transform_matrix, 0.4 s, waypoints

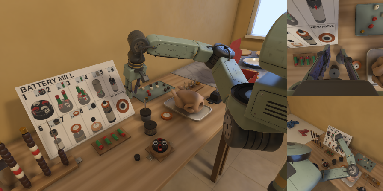R 698 43 149, 28 -1 -96, -8 -100 -1, 28. Base. Camera 153 421 510, 67 -55 -50, -65 -75 -5
matrix: 0.956 -0.078 0.284 0.698 -0.078 -0.997 -0.013 0.043 0.284 -0.009 -0.959 0.149; gripper: 0.028
base: 0.000 0.000 0.000

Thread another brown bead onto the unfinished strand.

matrix: 0.971 -0.115 0.211 0.774 -0.113 -0.993 -0.023 -0.085 0.212 -0.002 -0.977 0.123
